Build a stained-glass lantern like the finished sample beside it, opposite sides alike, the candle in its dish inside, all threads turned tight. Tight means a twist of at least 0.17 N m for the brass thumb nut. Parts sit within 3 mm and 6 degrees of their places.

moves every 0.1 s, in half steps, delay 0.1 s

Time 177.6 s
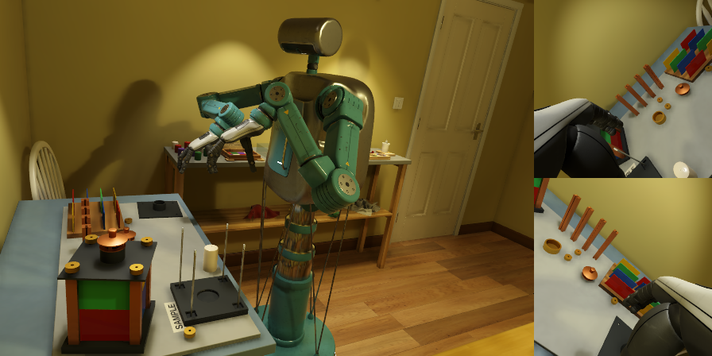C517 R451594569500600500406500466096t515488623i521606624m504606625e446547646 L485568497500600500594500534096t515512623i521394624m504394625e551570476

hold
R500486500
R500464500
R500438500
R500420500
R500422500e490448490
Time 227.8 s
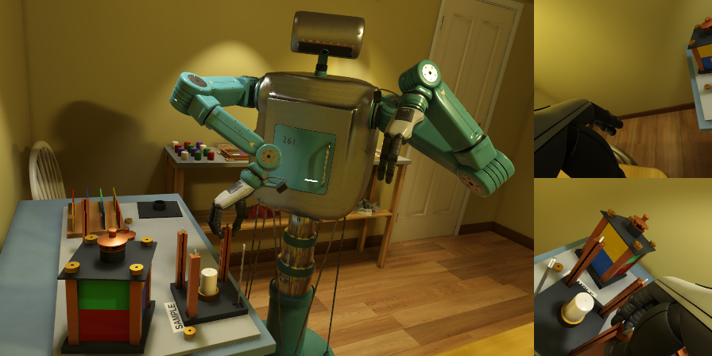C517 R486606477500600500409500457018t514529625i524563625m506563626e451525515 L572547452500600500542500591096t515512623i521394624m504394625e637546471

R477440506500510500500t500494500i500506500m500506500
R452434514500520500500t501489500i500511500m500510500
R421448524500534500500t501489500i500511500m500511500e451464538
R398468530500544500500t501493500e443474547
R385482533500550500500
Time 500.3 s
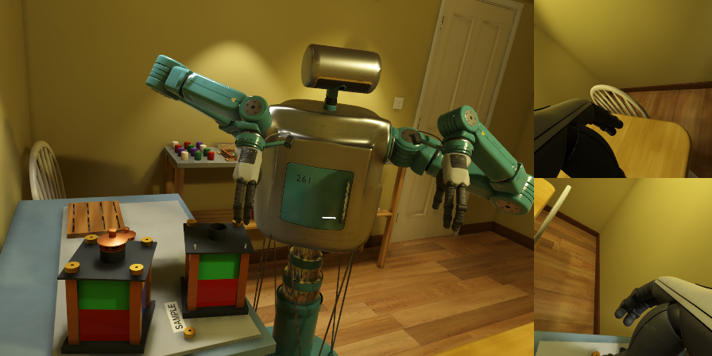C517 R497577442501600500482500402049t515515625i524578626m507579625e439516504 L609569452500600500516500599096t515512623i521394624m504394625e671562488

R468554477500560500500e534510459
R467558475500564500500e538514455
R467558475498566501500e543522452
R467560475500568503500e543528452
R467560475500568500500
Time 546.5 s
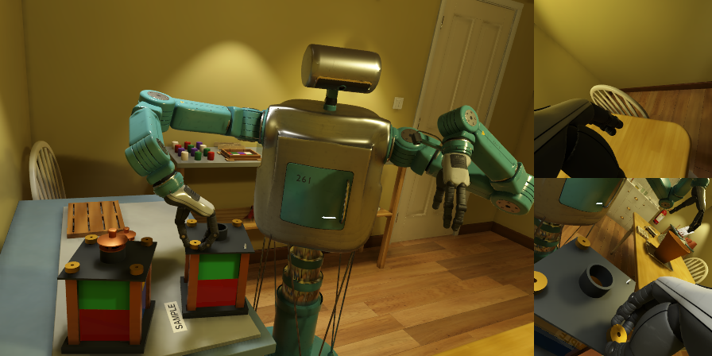C517 R471599445499600501600501498018t515531624i523563625m506563625e429537508 L609569452500600500516500599096t515512623i521394624m504394625e672562488

R499500498497594500500e477474563
R499500498500584500500
R500500500500574500500
R500500500500568500500e498476520
R500500500499568498500e496496514
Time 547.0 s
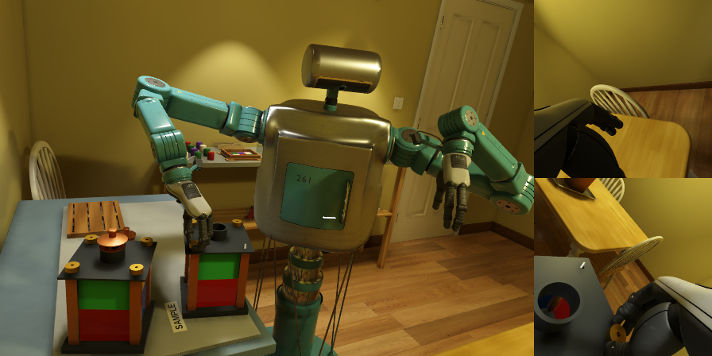C517 R471599445499600501565501424018t515530624i523563625m506563625e423530522 L609569452500600500516500599096t515512623i521394624m504394625e672562488

R500500500500570500500e495512504
R500500500500574500500t499507498m500496499e496526493
R499500498500580500500t500508498m500495499e501530479
R499500498500594500500m500495498
R499500498498606501500t500506498
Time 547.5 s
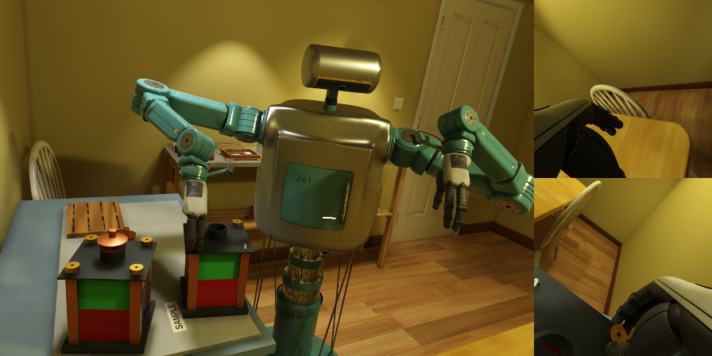C517 R471599445500600501505501400018t514531624i523563625m506563625e422533521 L609569452500600500516500599096t515512623i521394624m504394625e671562488

R499500498498612501500t500505499i500497499m500496498
R497500500500614500500
R497500500500614500500t502506499i500498500e567484414
R500498500498612501500t504508498i499498499e572482420
R500500500501612502500t505509498i499497499
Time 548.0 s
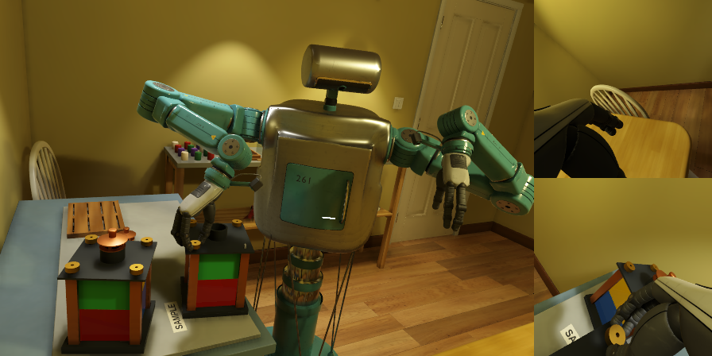C517 R471599445501600500418501443018t511529624i524563625m506562624e435531501 L609569452500600500516500599096t515512623i521394624m504394625e671562488

R500500500501614502500t505510498e564500442
R500500497500614500500i499496499e567480452
R500500497500604500500t506510498e559476464
R499498498500564500500t507510498
Rt506509498m500496499
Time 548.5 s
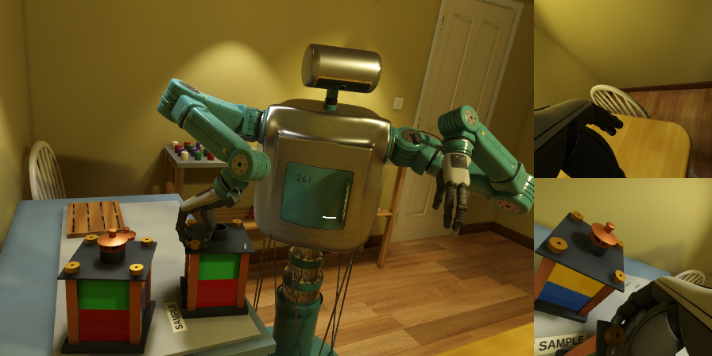C517 R472599445500600500408500539017t511530624i524563625m506562625e452528487 L609569452500600500516500599096t515512623i521394624m504394625e672562488

hold
hold
R496502495500486500500t505506498i499497499m500498499
R496502495499464498500t501502500i500499500m500499500
R495502497499432498500t500499500i500501500m500501500e473480524
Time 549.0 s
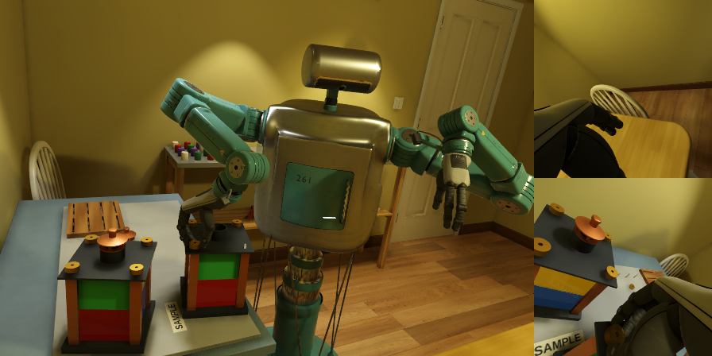C517 R472599445499600500410499544017t512530624i523563625m506561625e453528486 L609569452500600500516500599096t515512623i521394624m504394625e672562488

R496502495499404498500t500499500i500501500m500502500
R497502497502390499500t500499500i500502500m500502500
R497500500502386499500t500499500i500503500m500503500e442484558
R498500501500386500500i500502500
R501500502500388500500e423520579
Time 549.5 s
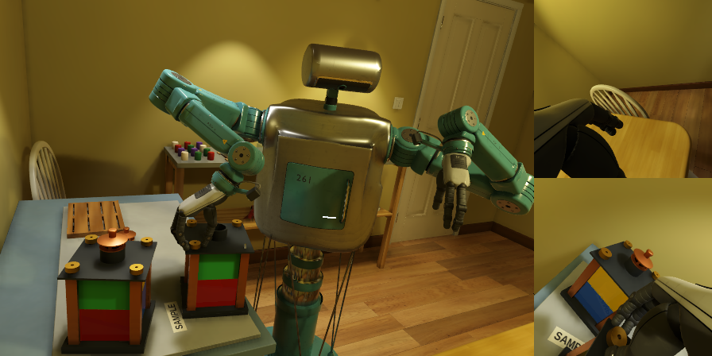C517 R471599444500600500407500462024t512526624i523565625m506564625e442523496 L609569452500600500516500599096t515512623i521394624m504394625e672562488

R501500502500388497500t500500499
R498500501499394498500t501500500m500501500e427548591
R497498500497432500500
Rt502500500i500501500m500501500
Rt502500500m500501500
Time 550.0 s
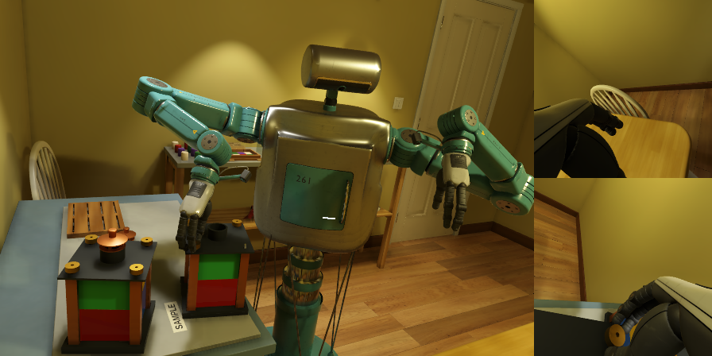C517 R471599444499600500473500404026t512526624i523566625m506566625e425531516 L608568452500600500516500599096t515512623i521394624m504394625e671562488

hold
hold
Rt501500500
hold
R501502502
hold
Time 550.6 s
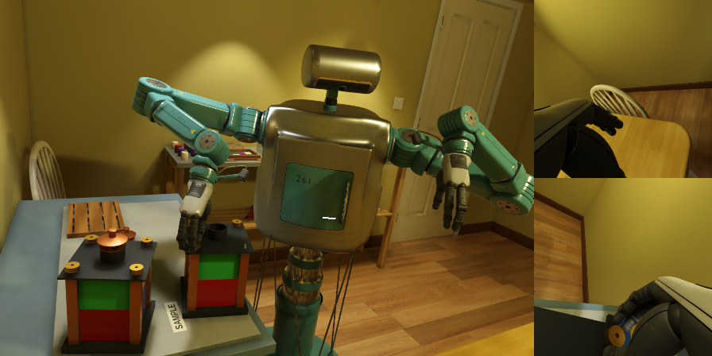C517 R471599444500600500474500403027t514526624i523567625m506567625e425531516 L609569452500600500516500599096t515512623i521394624m504394625e671562488

hold
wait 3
R501498502t501504500i500496500m500496500
R503496500
Rt500504500i500496500m500496500
Rt500499500i500496500m500496500
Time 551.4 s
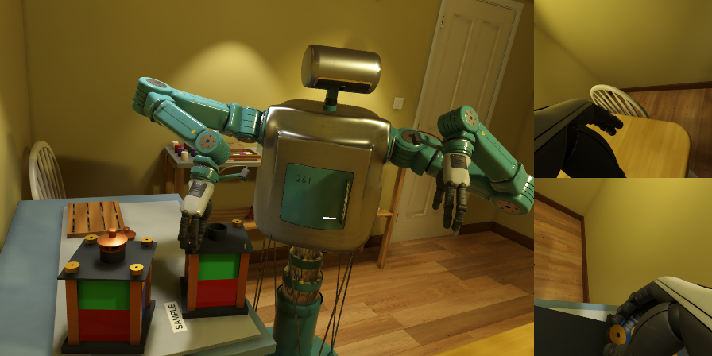C517 R471599444500600500474500403021t515528624i523564625m506564625e425531516 L609569452500600500516500599096t515512623i521394624m504394625e671562488

Rt500501500i501500500m501500500
R501500502t501512497i499496499m500496498
R501500502t503524492i498491496m500491495
Rt504530488i498486495m499486494
Rm499486494
Ri498486495m499486494
hold
R502498499500510500500
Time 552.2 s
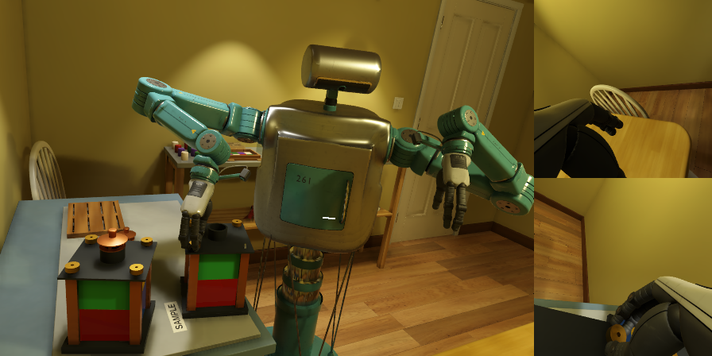C517 R471599445500600500474500403016t514531624i524562625m506563625e425531516 L609569452500600500516500599096t515512623i521394624m504394625e671562488

R502498499500522500500
R502498499500526500500
R500498500500526500500
R499498498500528500500
R500498497500528500500t508528489
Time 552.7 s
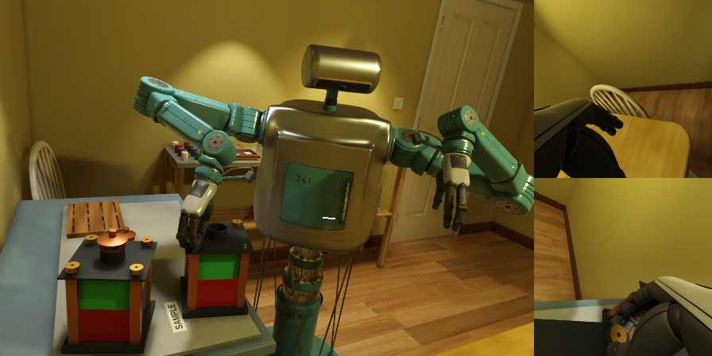C517 R472599445500600500458500409016t512532623i525562625m506562625e427530512 L609569452500600500516500599096t515512623i521394624m504394625e671562488

R502500499500526500500
R500500500500526500500
R500500500500528500500
R500500500501528502500
R500500500500526500500
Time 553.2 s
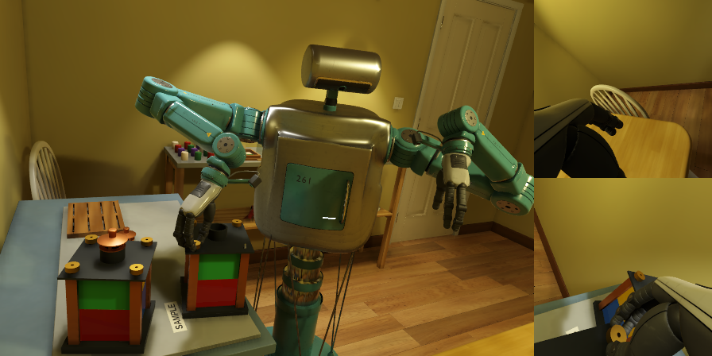C517 R472599444500600500437500422015t513531624i524561624m506562625e431529507 L609569452500600500516500599096t515512623i521394624m504394625e671562488

R500500500500526500500t509528488
R500500500500528500500e519490479
R500498500500528500500
R500498500500526500500
R500500500502524499500
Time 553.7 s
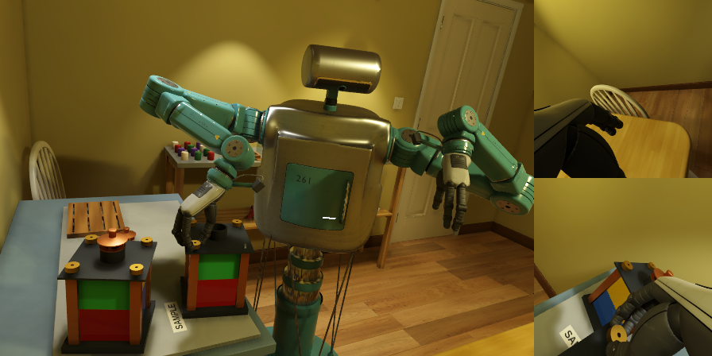C517 R472599444500600500420500440015t513532624i524561624m506563625e436528501 L609569452500600500516500599096t515512623i521394624m504394625e671562488

R500500500500516500500
hold
hold
Rt507522492i497490496m499489495
Rt503507498i499497499m500496499
Rt500499500i500501500m500501500
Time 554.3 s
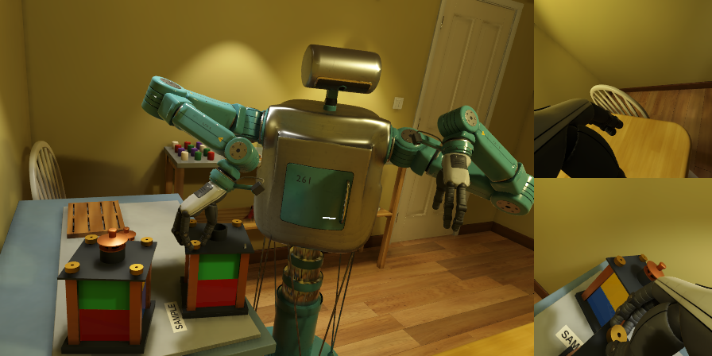C517 R472599444500600500414500450016t513532624i524561625m506563625e438528499 L609569452500600500516500599096t515512623i521394624m504394625e671562488

Rt500499500
Rt500499500i500502500m500501500
R500500500t501498500i500502500m500502500
Rt501497500i500504500m500504500
Ri500503500
Rt501498500m500501500
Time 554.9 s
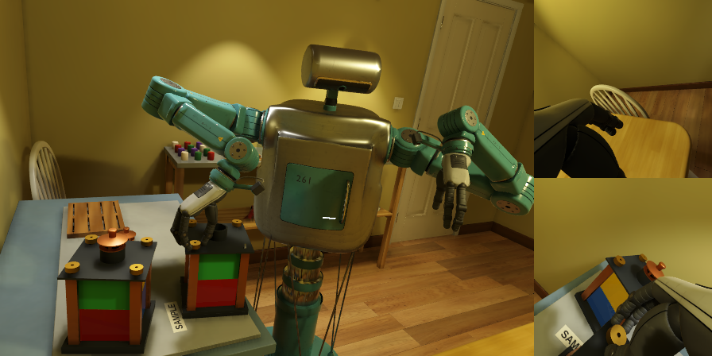C517 R472599444500600500413500450023t513528624i525565625m506566625e438528499 L609569452500600500516500599096t515512623i521394624m504394625e671562488

hold
Ri499501500
Rm500501500
Rm500501500
Rt501499501i500501501
hold
Rt501502500i500499500m500497500
Rt500506500i500494500m500492500
Rm500495500
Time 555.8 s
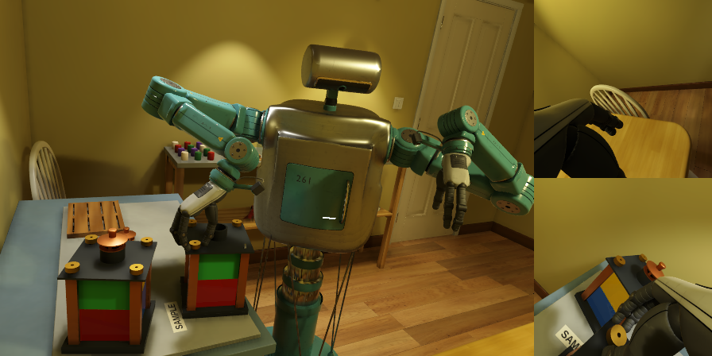C517 R472599444500600500413500450026t515526624i524568625m506567625e438528499 L609569452500600500516500599096t515512623i521394624m504394625e671562488

Rt500504500i500495500m500495500
Rt500499500i500494500m500501500
Rt501511497i499495498m500494498
R500500500t502522492i498490496m500489495
Rt502524492i498490496m499488495
Rt502521493
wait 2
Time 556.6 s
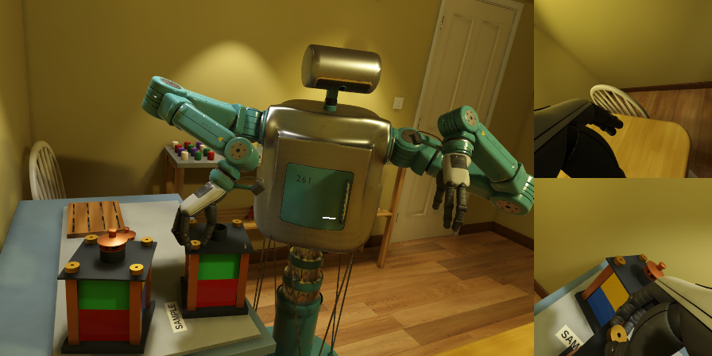C517 R472599444500600500414500450016t515531624i524561625m506562625e438528499 L609569452500600500516500599096t515512623i521394624m504394625e671562488

Rt503523491i498489496m500488495
Rt504526490i498488496m500487494
Rt504529488i498486495m500486493
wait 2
R500498500500512500500t503526490i497488496m500487495
R500498500500522500500t503520493i498491497m500490496
R500500500500526500500t503521492m500489495
R500500500500528500500t505525491i498489496m499487494
R500500500502528499500t506527489i497487495m499485493
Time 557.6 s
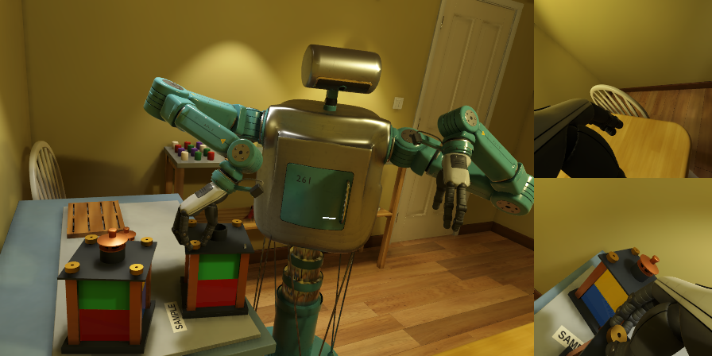C517 R472599444500600500407500463016t513531624i525561625m507564625e440529497 L609569452500600500516500599096t515512623i521394624m504394625e671562488

R498500501502528499500t507529488m499484492
R498500501501526502500
R500498503501526502500t505528488e517496486
R500498503500528500500
R498500504500528500500
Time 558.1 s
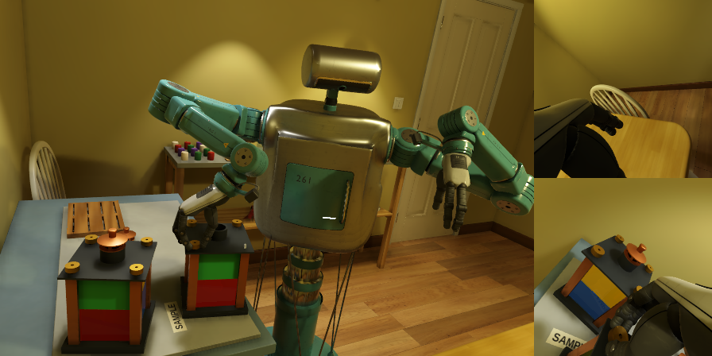C517 R472599444500600500401500487015t514532624i524560625m508565625e444529492 L609569452500600500516500599096t515512623i521394624m504394625e671562488

R500500503500528500500m498482492
R500498503500526500500
R501498504500516500500
Rt508527488i498490496m498481491
hold
